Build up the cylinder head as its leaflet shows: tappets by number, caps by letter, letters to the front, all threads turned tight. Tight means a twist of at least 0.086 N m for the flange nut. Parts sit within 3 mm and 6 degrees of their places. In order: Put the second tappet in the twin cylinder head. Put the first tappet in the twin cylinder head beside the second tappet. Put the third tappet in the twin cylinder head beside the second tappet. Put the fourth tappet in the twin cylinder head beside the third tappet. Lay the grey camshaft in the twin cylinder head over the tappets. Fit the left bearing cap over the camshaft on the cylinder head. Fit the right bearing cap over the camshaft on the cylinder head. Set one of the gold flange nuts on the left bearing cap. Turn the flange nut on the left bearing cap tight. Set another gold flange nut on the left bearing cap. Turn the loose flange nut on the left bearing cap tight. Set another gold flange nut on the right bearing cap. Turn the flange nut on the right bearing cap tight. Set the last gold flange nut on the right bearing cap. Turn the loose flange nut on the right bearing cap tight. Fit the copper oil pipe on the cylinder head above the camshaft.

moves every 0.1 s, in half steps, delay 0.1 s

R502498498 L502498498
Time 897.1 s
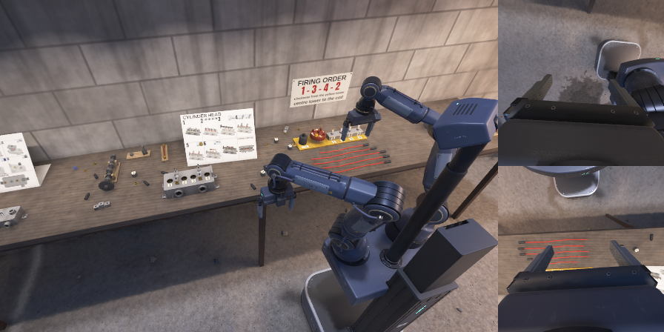C543 R615673478500600500404500473110e681642446 L522700398500600500596500527110e591641361

R502494498 L502494498
R502484498e500484500 L502482498e500484500
R502468498e502466500 L502468500e500466500
R502454498e500456500 L502454500e500456500
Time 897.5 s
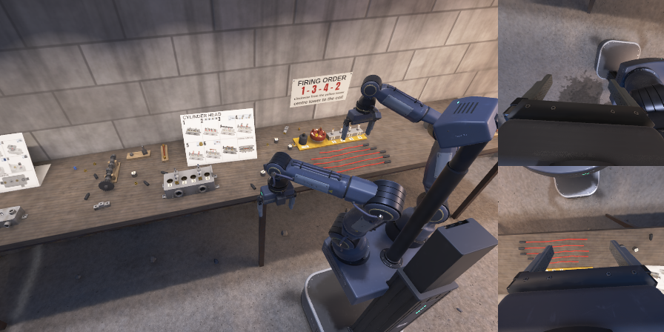C543 R614670478500600500404500473110e680641446 L522697398500600500596500527110e591640361

R504446498e496458500 L502446498e500458500
R502450498e496460500 L502450498e500460500
R502456500e498460500 L502454498e500460500
R502460500e500458500 L502458498e500458500
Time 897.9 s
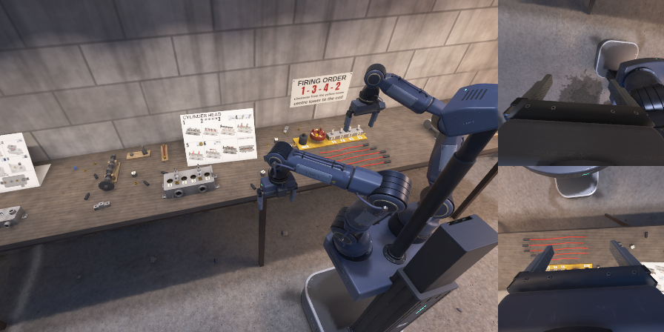C543 R614660478500600500404500473110e680632446 L522686398500600500596500527110e591630361

R502458498e502458500 L502458498e500458500
R502458498e502458500 L504458498e500458500
R504458500e502458500 L504458500e500458500
R504464500e504458500 L502464500e500458500
